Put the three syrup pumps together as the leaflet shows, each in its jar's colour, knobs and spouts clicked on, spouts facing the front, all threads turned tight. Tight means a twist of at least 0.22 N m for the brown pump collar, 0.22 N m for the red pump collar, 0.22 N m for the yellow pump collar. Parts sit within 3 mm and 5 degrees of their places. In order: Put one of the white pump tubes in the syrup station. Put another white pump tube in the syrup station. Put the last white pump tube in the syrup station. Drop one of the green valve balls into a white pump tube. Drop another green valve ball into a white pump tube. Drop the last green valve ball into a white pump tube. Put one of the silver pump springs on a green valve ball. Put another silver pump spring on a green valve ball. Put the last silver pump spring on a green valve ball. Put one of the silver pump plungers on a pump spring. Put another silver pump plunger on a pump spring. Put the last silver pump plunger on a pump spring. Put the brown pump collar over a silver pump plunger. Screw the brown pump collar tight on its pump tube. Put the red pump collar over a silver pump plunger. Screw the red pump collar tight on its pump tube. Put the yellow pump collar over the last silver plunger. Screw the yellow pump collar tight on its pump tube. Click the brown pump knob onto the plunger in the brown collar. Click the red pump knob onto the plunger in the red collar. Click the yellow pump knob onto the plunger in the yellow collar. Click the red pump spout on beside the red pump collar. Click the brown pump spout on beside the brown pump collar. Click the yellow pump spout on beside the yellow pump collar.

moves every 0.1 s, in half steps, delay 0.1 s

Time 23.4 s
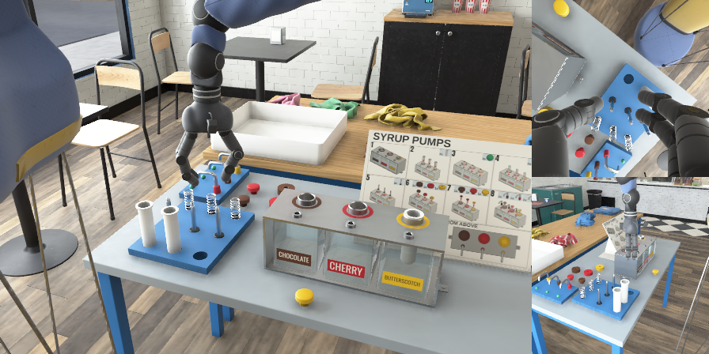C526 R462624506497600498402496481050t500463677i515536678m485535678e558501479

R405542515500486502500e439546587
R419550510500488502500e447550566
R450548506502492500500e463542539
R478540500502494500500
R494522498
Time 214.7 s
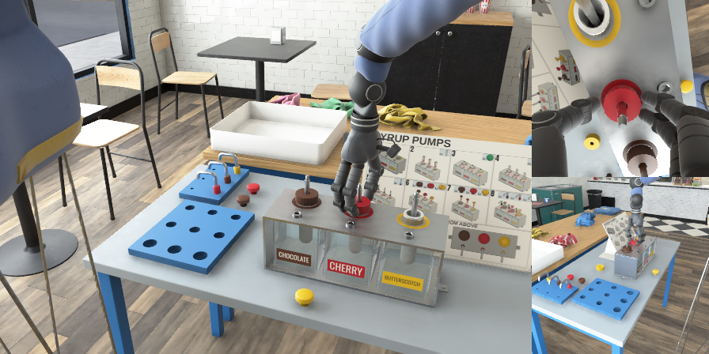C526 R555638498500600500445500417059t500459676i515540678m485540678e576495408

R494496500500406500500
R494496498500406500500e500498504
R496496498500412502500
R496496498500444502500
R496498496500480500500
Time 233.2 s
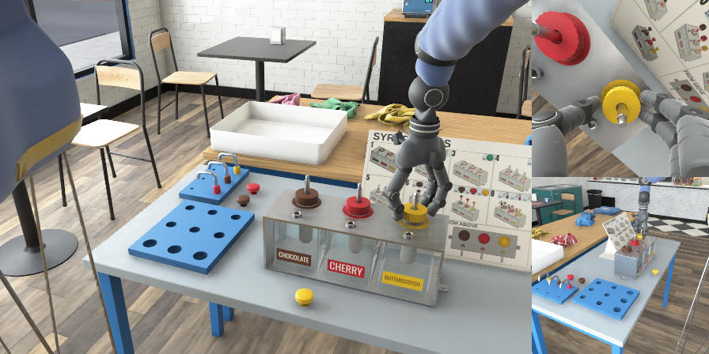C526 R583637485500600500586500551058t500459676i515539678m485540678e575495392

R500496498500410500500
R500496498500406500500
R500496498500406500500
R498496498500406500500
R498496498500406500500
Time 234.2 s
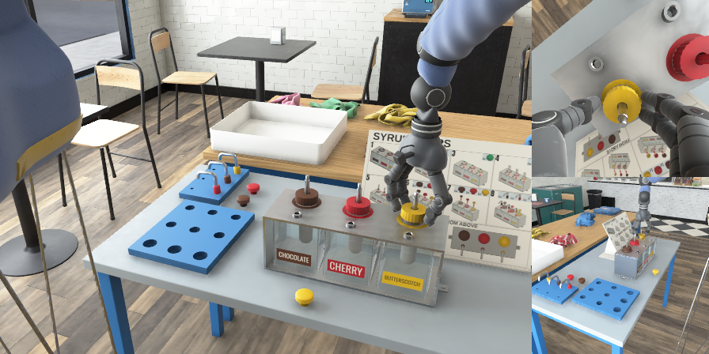C526 R584636485500600500434500575058t500459676i515540678m485540678e575495392

R498498500500406500500
R498496500500406500500
R498496498500406500500
R498496500500404500500
R498496502500406500500
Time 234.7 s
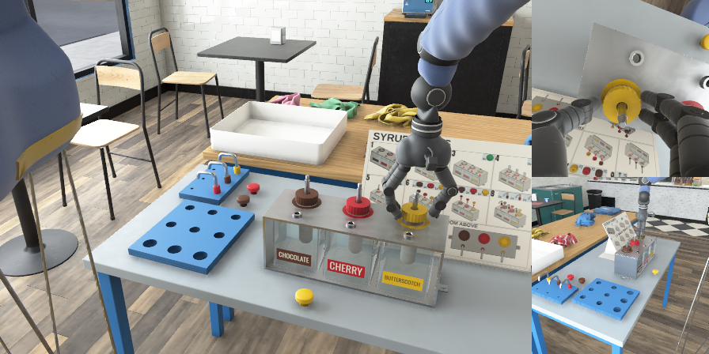C526 R584636485500600500400500496058t500459676i515540678m485540678e575495392

R496496502500406500500
R496496500500406500500
R496496498500406500500e502496506
R496496498500406500500
R496496500500406500500
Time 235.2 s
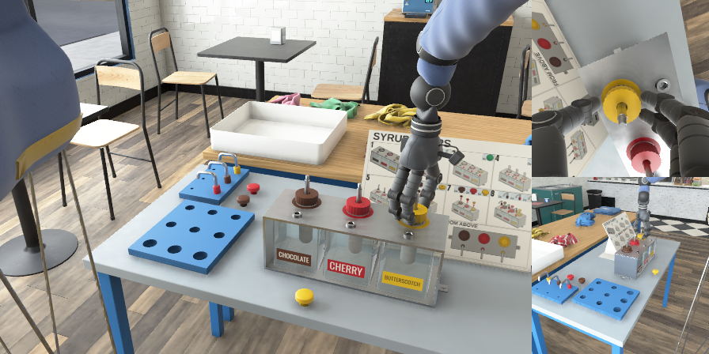C526 R584636486500600500439500420058t500459676i515540678m485540678e575495393

R496498498500406500500
R496496500500406500500
R496496498500406502500
R494496498500406502500
R496496496500406500500
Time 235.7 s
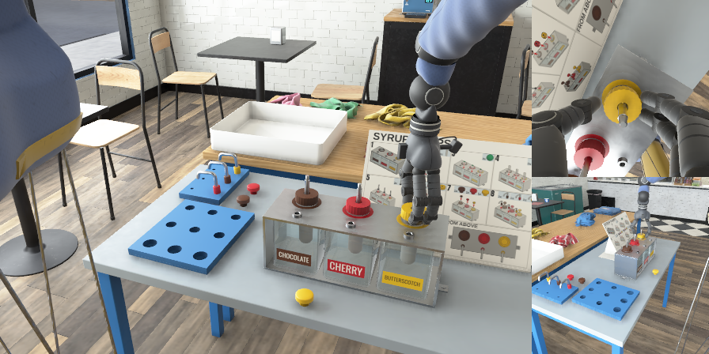C526 R583636486500600500523500403058t500459676i515540678m485540678e575495393

R496496496502406500500
R496496498502406500500
R496496498500406500500
R496496498500406500500
R498496496500416500500
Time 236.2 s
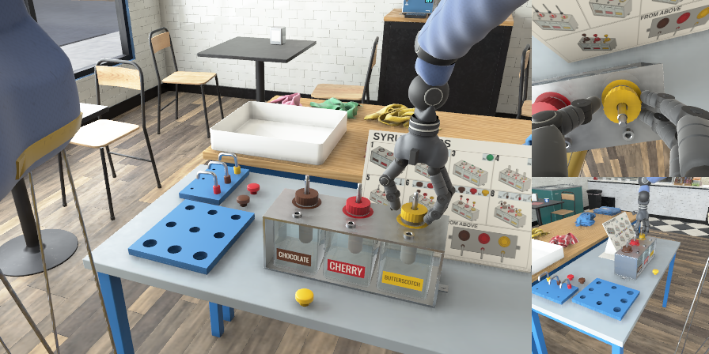C526 R583636486500600500590500456058t500459676i515540678m485540678e575495392

R498496496500452500500
hold
hold
Rt500501500i500498500m500498500
R498496500500502500500t500505500i500495500m500495500
R498496500500504500500i500495500
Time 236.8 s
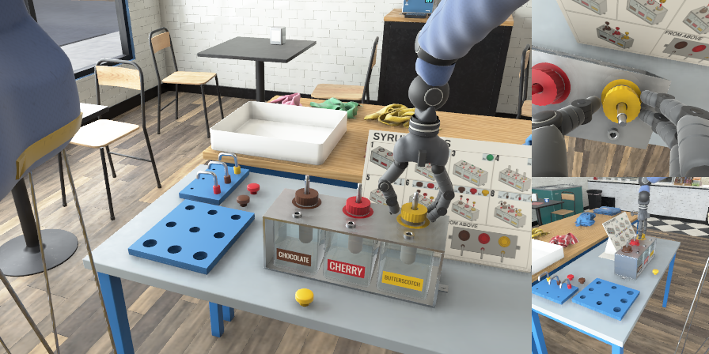C526 R583636485500600500597500476057t500459676i515539678m485539678e575495392

R496496498500506500500t500505500i500495500m500495500
R496498498500512500500t500505500i500495500m500499500
R498498498500520500500t500503499i500497499m500497499
R498496498500542500500t500510497i500492498m500491498
R498498500500566500500t500517495i500486496m500485496
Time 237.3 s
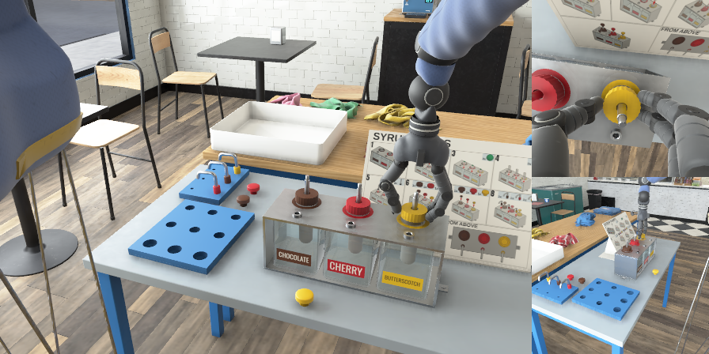C526 R583636486500600500593500464049t500464676i515535678m485536678e575495392

R498498500500584498500t500519494i500485496m500484496
R498496500500592498500t500519495i500485497
R498496500500594500500
R498496500500594500500m500484497
R498496500500594498500i500484496
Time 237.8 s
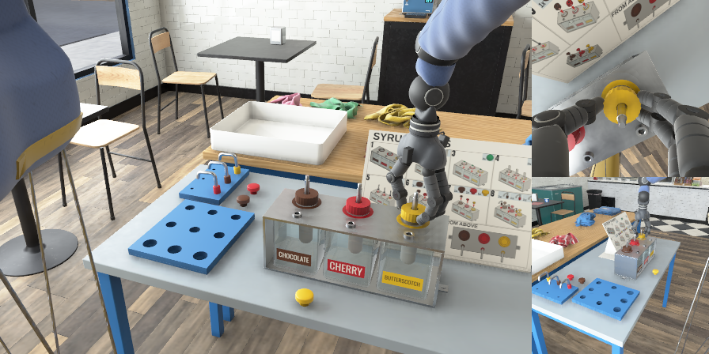C526 R583636486500600500538500408046t500466676i515534678m485535678e575496392

R498496500500594498500
R498496498500594500500
R498496498502596500500
R498496498502596498500
R498496498500594498500e502498506
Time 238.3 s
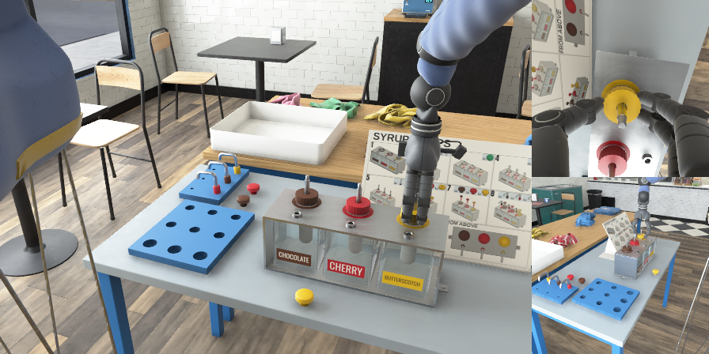C526 R584637486500600500452500412046t500466676i515534678m485535678e575496392

R498496500500594500500
R498496500500594500500
R498496498500596500500
R498496498500596498500
R498496498500594498500
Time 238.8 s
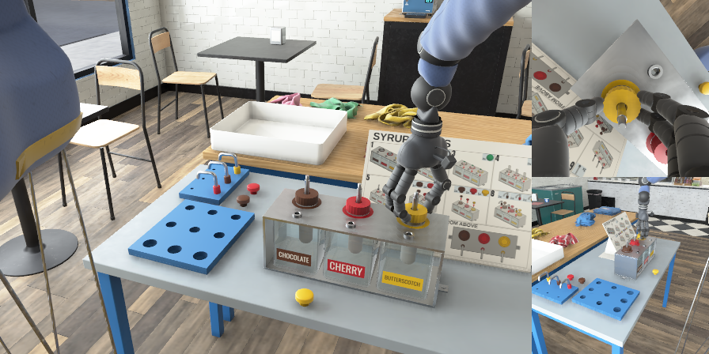C526 R584637485500600500402500482046t500465676i515534678m485535678e575496392

R498496500500594500500
R498496498500596500500
R498496498500596498500
R498498498500594498500
R498496498500594500500
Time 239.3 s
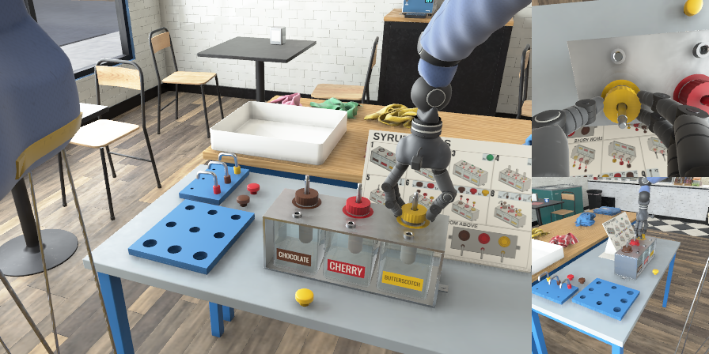C526 R584637485500600500424500565046t500465676i515534678m485535678e575496391

R498496500500596500500
R498498500500596498500e503500508
R496496498500594498500
R498496500500594498500
R498498498500596500500
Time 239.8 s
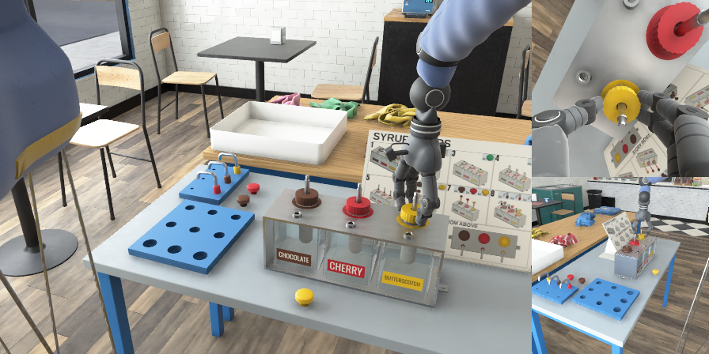C526 R583637485500600500502500600046t500465676i515533678m485534678e575496391

R496496498500596500500
R496496498500594500500
R496498500500594500500
R496498500500596500500
R496496500500596500500
